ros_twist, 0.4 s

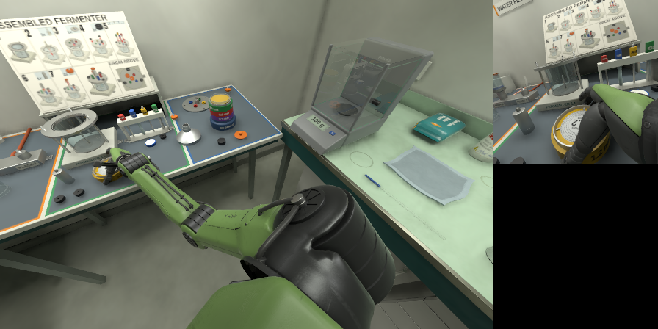R 771 -32 24, 51 58 -63, 82 -55 16, 96, tips 11 -16 121, 21 116 118, 4 105 123, -13 102 120. Base. Camera 100 -59 517, 43 -50 -75, -76 -65 0

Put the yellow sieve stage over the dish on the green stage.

twist: {linear: {x: 0.007, y: -0.045, z: 0.095}, angular: {x: -0.02, y: 0.00, z: -0.04}}
gripper: {position: 0.096}
thumb: {thumb_x: 0.000, thumb_y: 0.000, thumb_z: 0.000}
index: {index_x: 0.000, index_y: 0.000, index_z: 0.000}
middle: {middle_x: 0.000, middle_y: 0.000, middle_z: 0.000}
ring: {ring_x: 0.000, ring_y: 0.000, ring_z: 0.000}
cmd_vel: {linear: {x: 0.000, y: 0.000}, angular: {z: 0.000}}
